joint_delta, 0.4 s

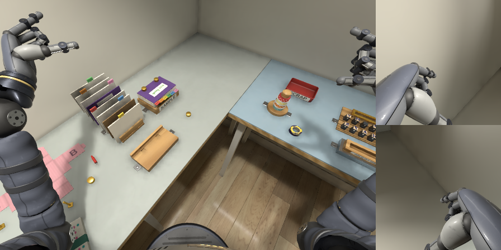R joints 9 15 49 131 92 -68 42, 422 -324 1217, 43 90 9, 83 -43 36, 72, tips 15 -12 123, 15 106 124, 6 44 75, -10 40 66, -21 39 60. L joints 12 17 18 133 30 -44 74, 542 291 1215, 77 -64 7, -59 -75 -30, 72, tips 15 12 123, 15 -106 124, 6 -44 75, -10 -40 66, -21 -39 60. Torso joints 706. Base. Camera 124 -2 1409, 59 -2 -81, -3 -100 0

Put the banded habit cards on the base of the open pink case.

R500499499502498501501499t500500500i500500500m500499501r500500500l500500501 L498501501501501500500499t500500500i500500500m500501501r500500500l500500501 B500500640
